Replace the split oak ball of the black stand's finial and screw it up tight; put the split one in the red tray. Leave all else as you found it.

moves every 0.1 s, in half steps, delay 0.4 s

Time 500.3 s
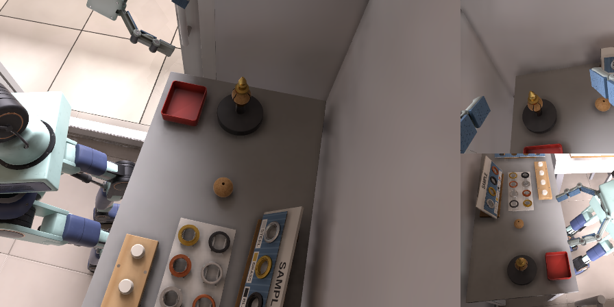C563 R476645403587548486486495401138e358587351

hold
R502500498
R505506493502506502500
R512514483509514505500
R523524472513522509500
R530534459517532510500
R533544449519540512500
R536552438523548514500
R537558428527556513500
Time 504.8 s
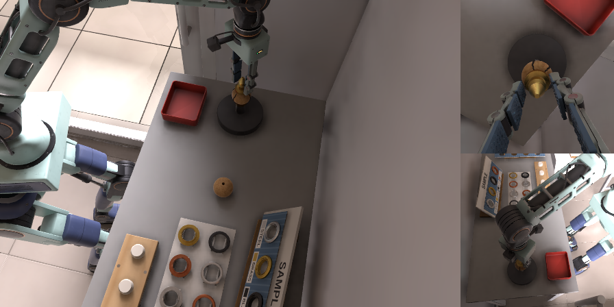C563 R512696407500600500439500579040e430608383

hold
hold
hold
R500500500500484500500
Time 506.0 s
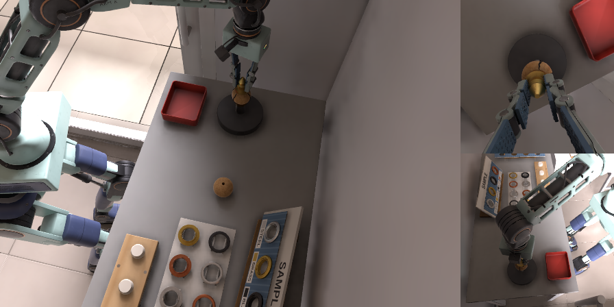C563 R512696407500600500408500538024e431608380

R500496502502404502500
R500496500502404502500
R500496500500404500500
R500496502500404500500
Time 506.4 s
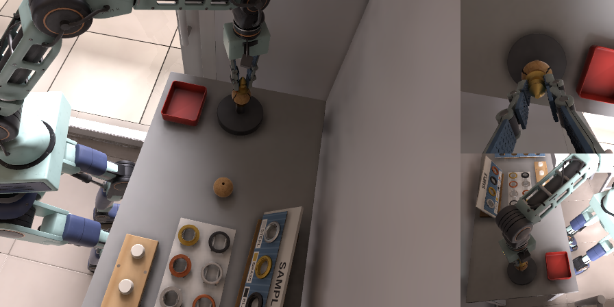C563 R512696407500600500406500467024e432608376

R500496502502406500500
R500496502502420500500
R500496502502440500500
R500496502502468500500
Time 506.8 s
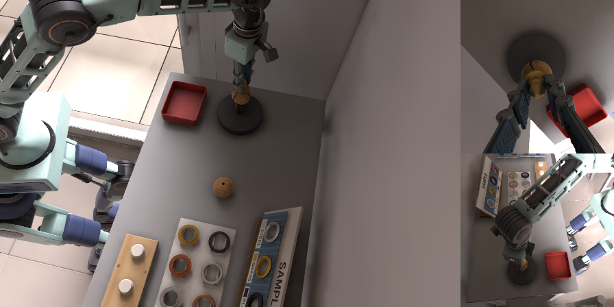C563 R512696407500600499459500409024e434610371

hold
hold
R500496502502524500510
R500496502500550500500
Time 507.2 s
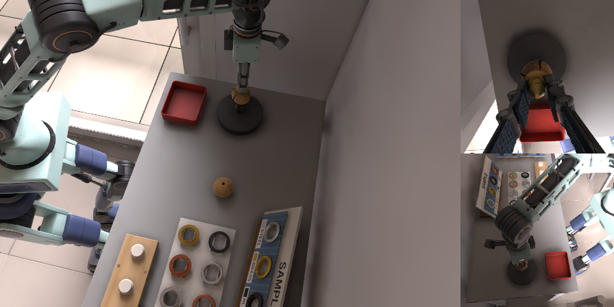C563 R512696407500600499503499400024e435610369

R500498500500578500500
R500502498500596500500
R500502498500604500500
R500500500500606500500
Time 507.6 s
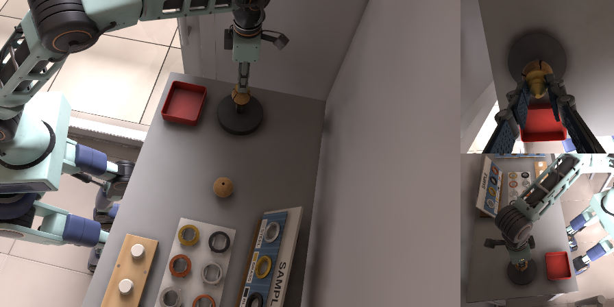C563 R513695407500600500493500400031e435610369

R500500500498608500500
R500500500498604500500
R500500500500606500500
R500500498500606500500
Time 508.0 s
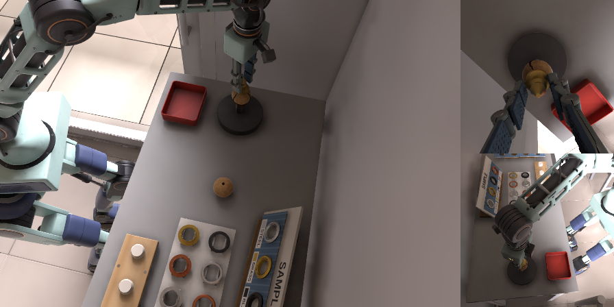C563 R513695407500600500428500430034e433609372

R500500498498606500500
R500500500498606500500
R500500502500604500500
R500500500500604500500
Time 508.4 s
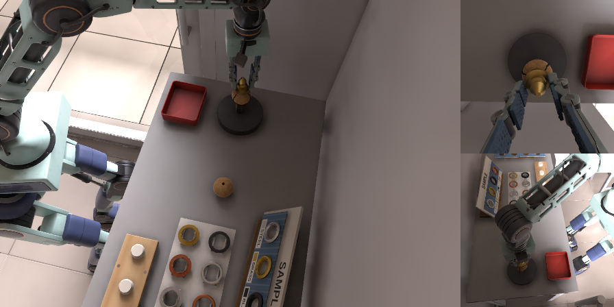C563 R513695407500600500401500512034e432608378

R500500500498606500500
R500500500498606500500
R500502500500604500500
R500502500500606500500
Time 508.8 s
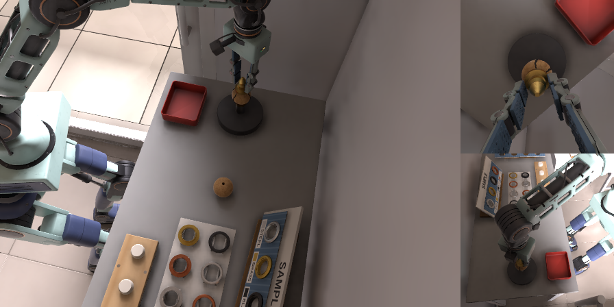C563 R513695407500600500433500574034e431608381

R500500500498606500500
R500500500498604500500
R500500500498606498500
R498500500500608498500
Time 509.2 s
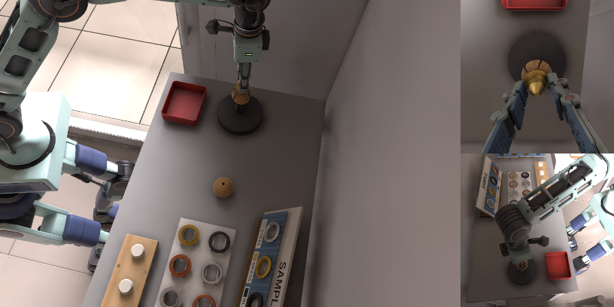C563 R513696407500600500517500599034e429608386

R498500500500608500500
R500500498500606500500
R502500500498606500500
R500500500498604500500e495508529
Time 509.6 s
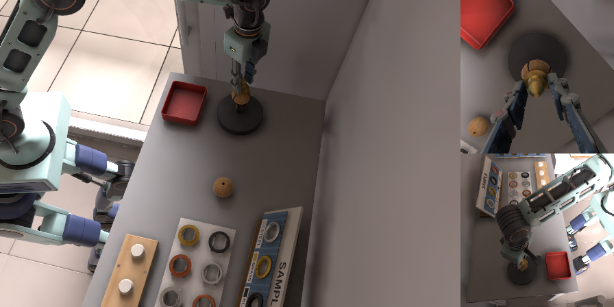C563 R513695407500600500576500565034e428609390

R500500500500606500500
R500500500500606500500
R502500498498604500500
R500500500498602500500
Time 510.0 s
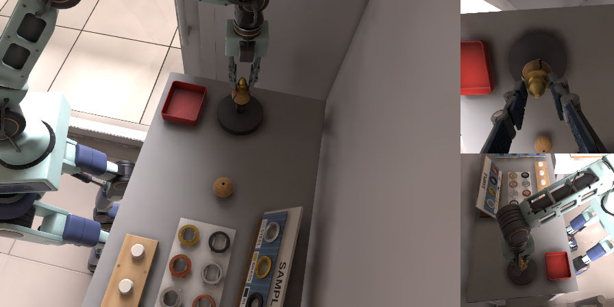C563 R512695407500600500600500490034e427609394

R500500502500584498500
R500500500500562498466
R500500500500534500500
R500500500500506500500
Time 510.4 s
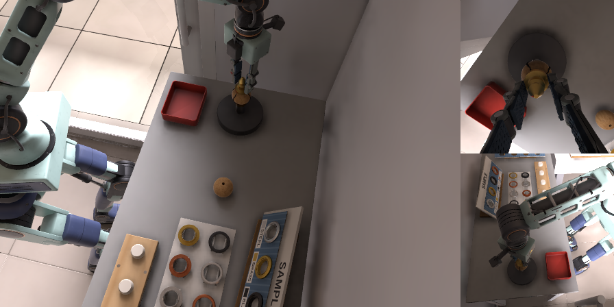C563 R513696407500600500563500422034e427611399

R500500500500476500500
R500500500500452500500
R500500500500426500500
R500500500500404500500
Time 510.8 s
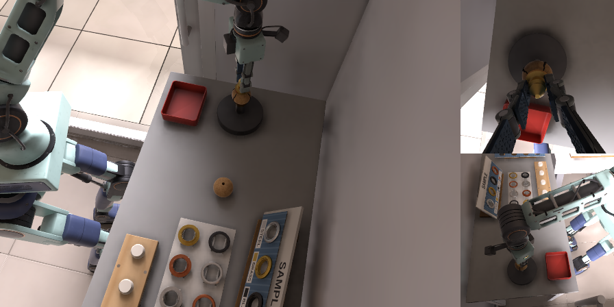C563 R512696407500600500528500404025e426612402

R500500498500396500500
R500500498500394500500
R500500498500394500500
R500500498500394500500
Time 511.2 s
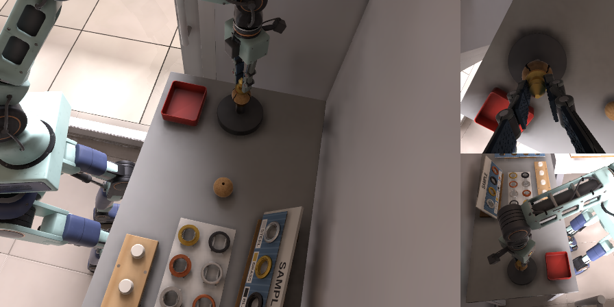C563 R512696407500600500573500432024e426611399

R502498498500394502500
R502498498500394502500
R502498498502392502500
R502498498502394500500
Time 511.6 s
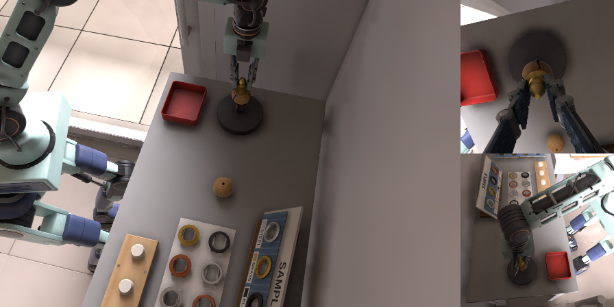C563 R512695407500600500600500495024e427609395

R502498498500392500500
R502498498500394500500
R502498498502394500500
R502498500502394500500
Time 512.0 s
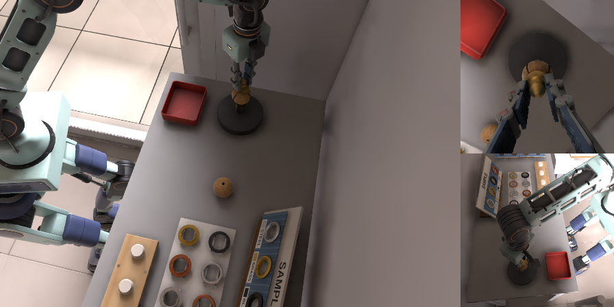C563 R512695407500600500573500569024e428608391

R502498500502394500500
R502498500502394500500
R502498500502394500500e503500488
R502496500502394500500
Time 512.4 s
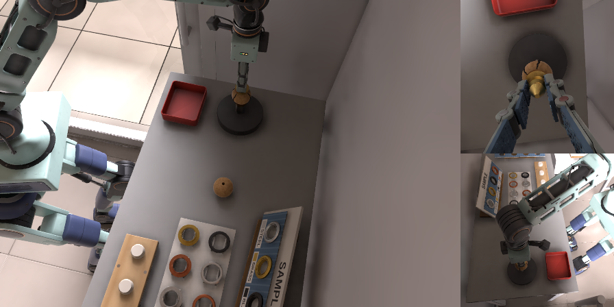C563 R512695407500600500501500600024e429608386

R500496500502394500500
R500496500502394502500
R500496500502396502500
R500496500502394500500
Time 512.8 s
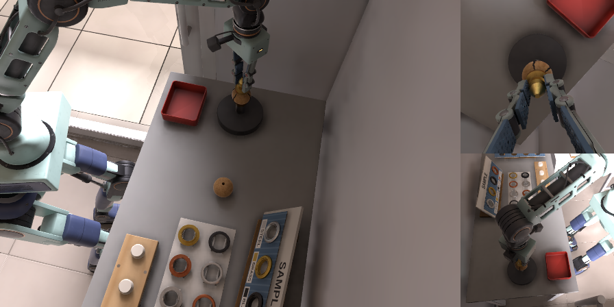C563 R512695407500600500422500562024e430608381

R500496500502394500500
R500496500500396500500
R500496500500394500500
R500496500500394502500
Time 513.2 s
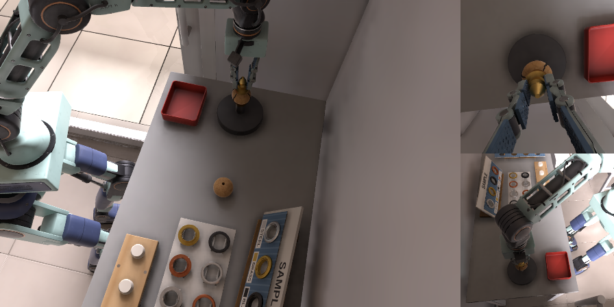C563 R512695407500600500400500497024e431608378

R498496500502394502500
R498496500502398502500
R498494500500416500500
R498494500500440500500
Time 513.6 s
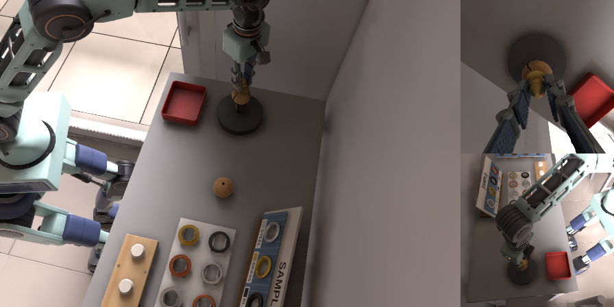C563 R513695407500600500433500426024e433609374

R498494500500466500500
hold
hold
R498498500
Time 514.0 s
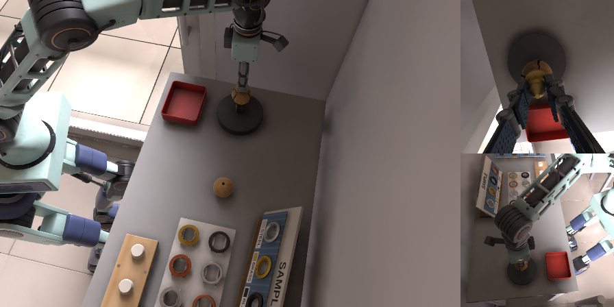C563 R513695407500600500495500400024e434610369

hold
hold
hold
R500500500
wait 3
R500498500500504500510
R498498500500524500500
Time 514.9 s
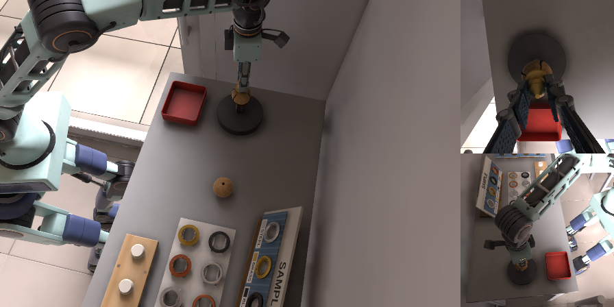C563 R513695407500600500505500400024e435610369

R498496500500548500500
R500498500500574500500
R500500500500596500500
R500500500500606500500
R500500500500606500500
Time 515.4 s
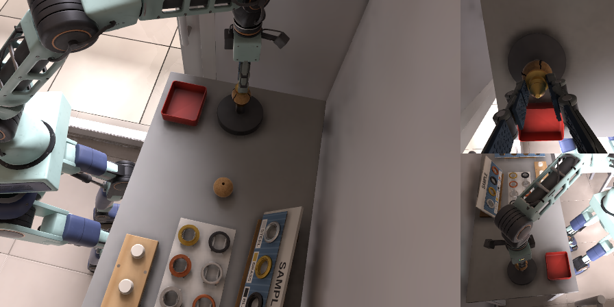C563 R512695407500600500497500400034e434610369

R500500500498606500500
R500500500498606500500
R500500500498606500500
R500500500500604500500
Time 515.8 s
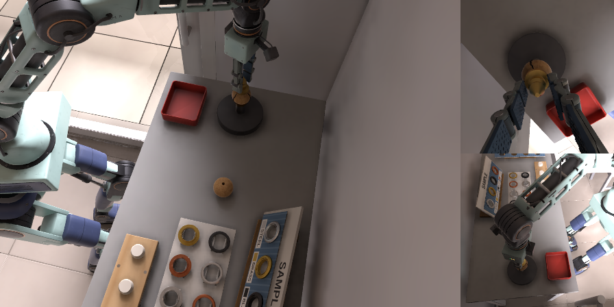C563 R512695407500600500436500423034e433609373

R500500500500606500500
R500502498498606500500
R500502500498604500500
R500500502500604500500
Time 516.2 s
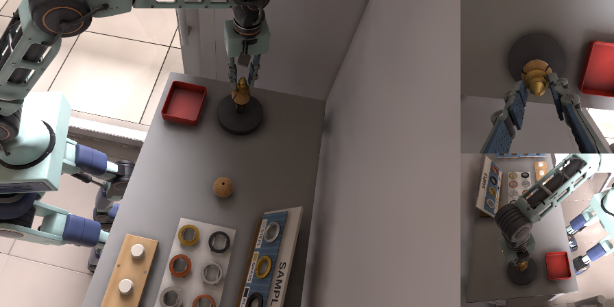C563 R512695407500600500400500493034e432608377

R500500500500608498500
R500500498498608500500
R500500500498604500500
R500500502500606500500
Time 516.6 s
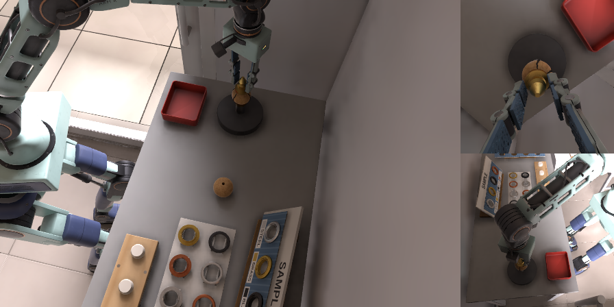C563 R512695407500600500432500573034e430608382

R500500500500606500500
R500500498498606500500
R500502500498606500500
R500500502500606498500
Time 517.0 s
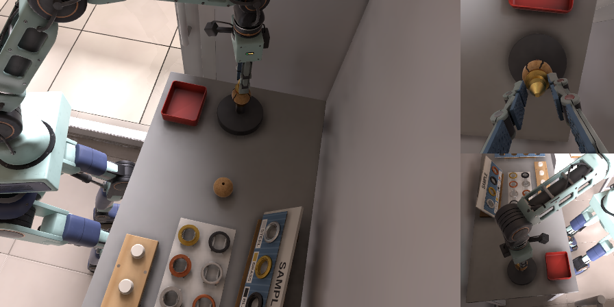C563 R512695407500600500496500600034e429608385

R500500500500604498500
R500500500500606500500
R500502500500606500500
R500500500498604500500
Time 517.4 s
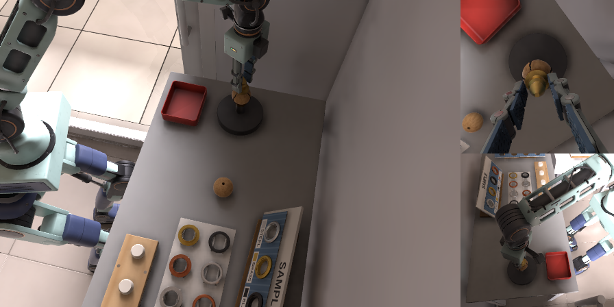C563 R512695407500600500570500572034e428608390

R500498500498604500500
R500500500500608500500
R500502500500606500500
R500500500500600500500
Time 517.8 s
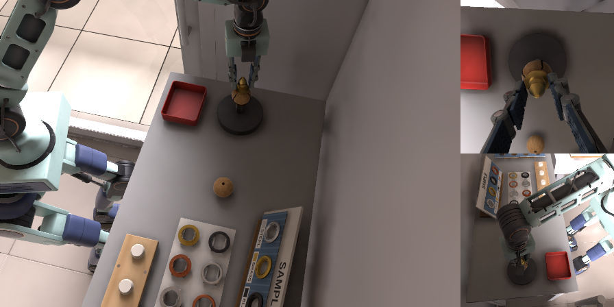C563 R512695407500600500600500500034e427609394

R500500500498584500500
R500500500498560500466
R502500500500534500500
R500500500500506500500
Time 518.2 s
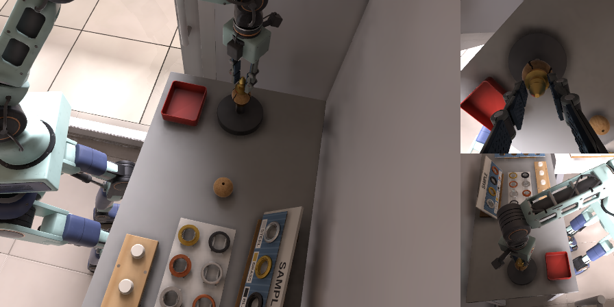C563 R512695407500600500570500428034e426611399

R500500500500478500500
R500500500500452500500
R500500500500424500500e499494490
R500500500500404500500
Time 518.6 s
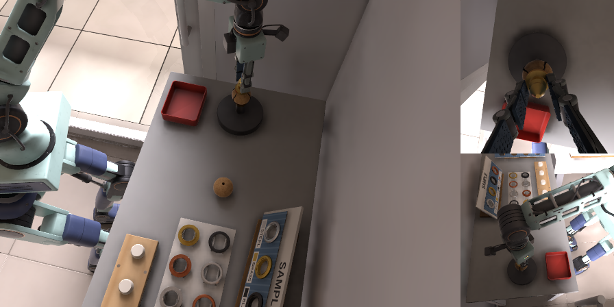C563 R512695407500600500529500404024e426612402

R500500500502396500500
R500500500502394500500
R500500500502394500500
R500500500500394502500
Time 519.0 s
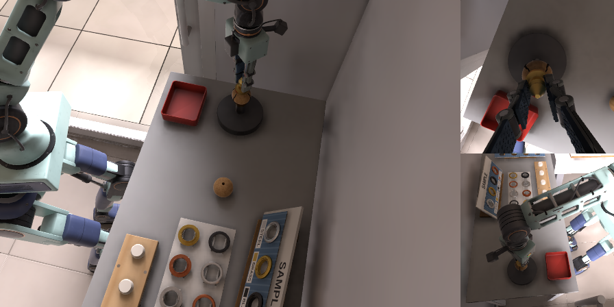C563 R512695407500600500567500425024e426611399

R500500500500394502500
R500498500502392502500
R500498498502394502500
R500498500500396500500
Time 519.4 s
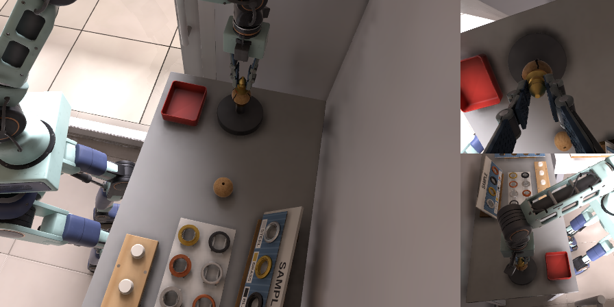C563 R512695407500600500599500486024e427609395

R502498500500392500500
R502498500502394500500
R502498500502394502500
R502498500502394500500
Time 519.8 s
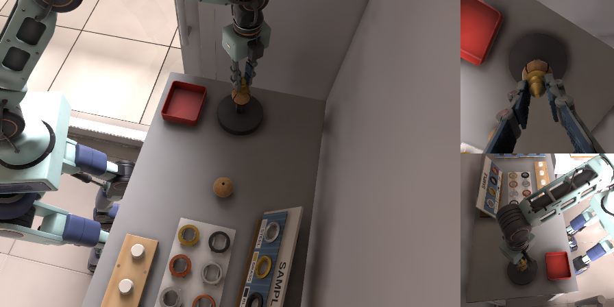C563 R512695407500600500579500561024e428608390

R502498500502396500500
R502498500502392500500
R502498500502392500500
R502498500502394500500
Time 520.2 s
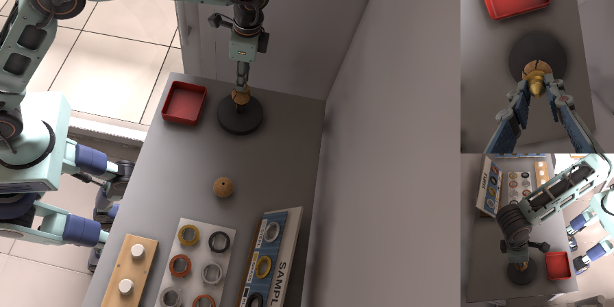C563 R512695407500600500510500599024e429608386

R502496500502394502500
R500496502502394502500
R500496502502394502500
R500496502502392500500
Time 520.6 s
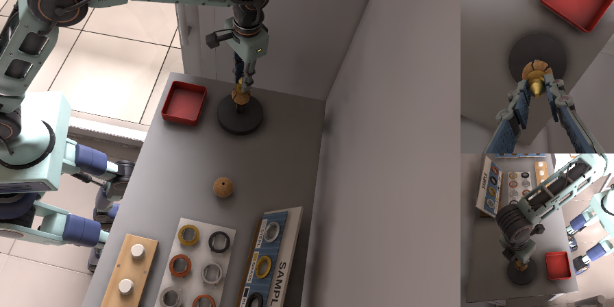C563 R512695407500600499436501577024e430608382

R500496502502392500500e505502485
R500496502502392502500
R500496502502396500500
R500496502502396500500
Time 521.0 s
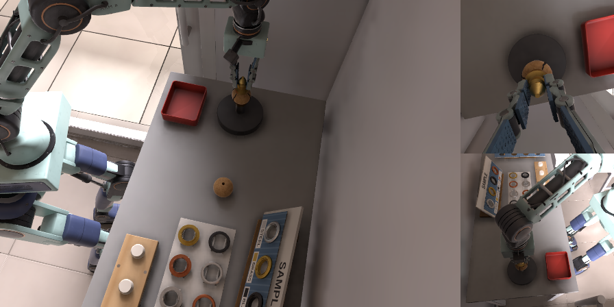C563 R512695407500600499400500508024e432608377

R500496502502394500500
R500496502502396500500
R500496502502414500500
R500496500502438500500
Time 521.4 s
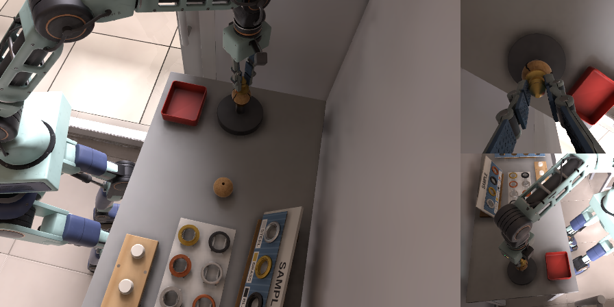C563 R512695407500600500432500427024e433609372

R500496500502466500500
hold
hold
R500496500500524500510
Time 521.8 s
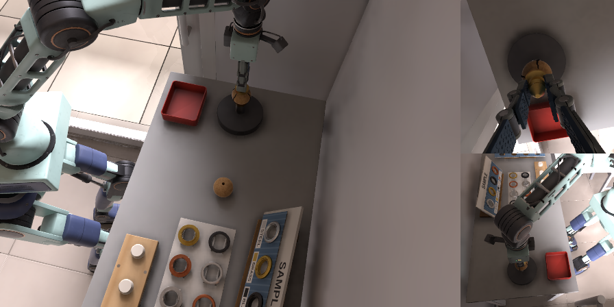C563 R513695407500600500495500400024e435610369

R500496500500550500500
R498498500500576500500
R498502500500596500500
R500502500500602500500
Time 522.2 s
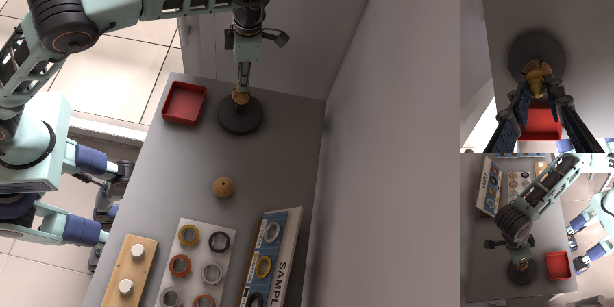C563 R513695407500600500502500400024e435610369

R500500500500604500500
R500500500498606500500
R498500500498606500500
R500502500500606500500
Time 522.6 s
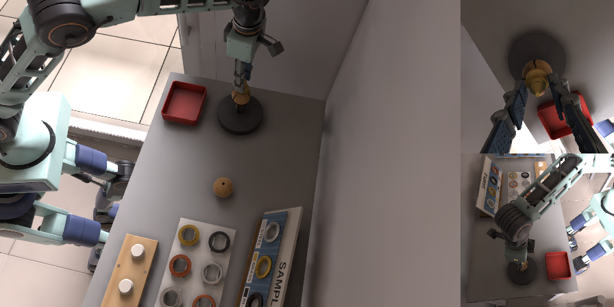C563 R512694407500600500452500412034e433609371

R500502500500606500500
R500500500498604500500
R500500500498606500500
R500500500500606500500
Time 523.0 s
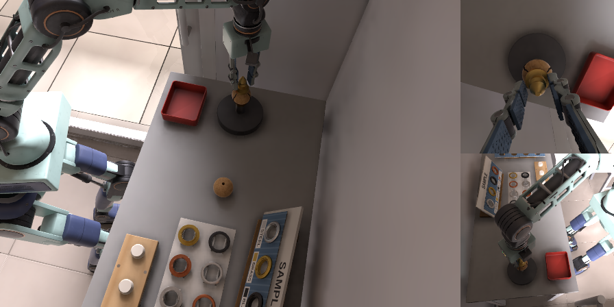C563 R512694407500600500404500473034e432608376

R500500500500606500500
R500500500498606500500
R500500500498606500500
R500502500500606500500
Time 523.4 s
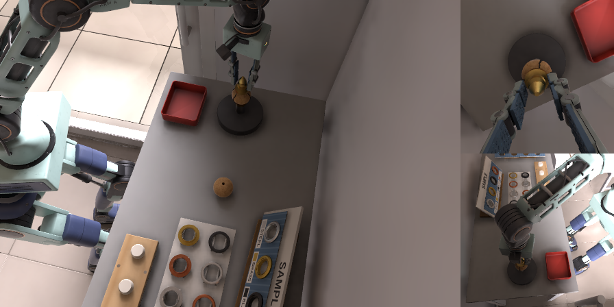C563 R512694407500600500414500551034e431608380

R498502500500606498500
R500500500498608498500
R500498500498606500500
R500500500500604500500
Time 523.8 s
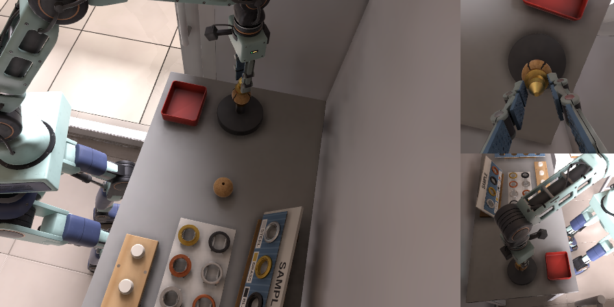C563 R513694407500600500476500597034e430608384

R500502500500606500500
R500500500500604500500
R500500500500606500500
R500500500498606500500
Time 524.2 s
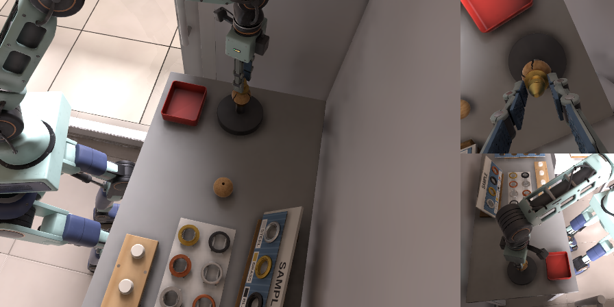C563 R512695407500600500562500578034e428608390

R500500500498606500500
R500500500498606498500
R500502500500606498500e493508529
R500502500500606500500
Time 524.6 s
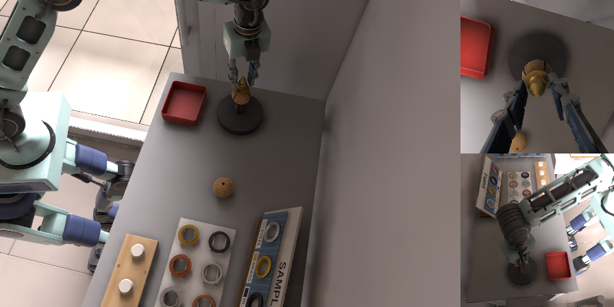C563 R512695407500600500598500520034e427609393

R500500500500602500500
R500498500498584500500
R500500500498560500466
R502502500500534500500
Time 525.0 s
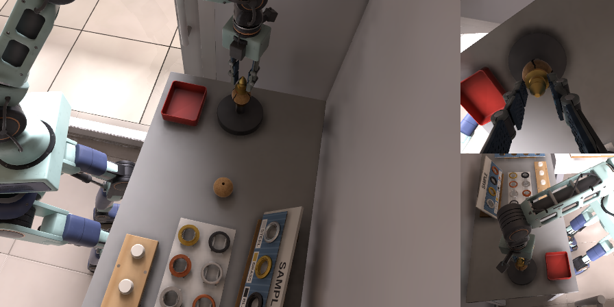C563 R512695407500600500582500443034e426610398

R500500500500506500500
R498498500500478500500
R498498500500452500500
R498498500502424500500
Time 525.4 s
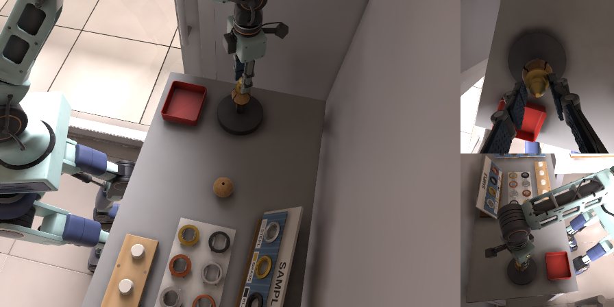C563 R512695407500600500533500406033e426612402

R498498500500404500500
R500498500500394500500
R500498500502394502500
R500498500502394502500
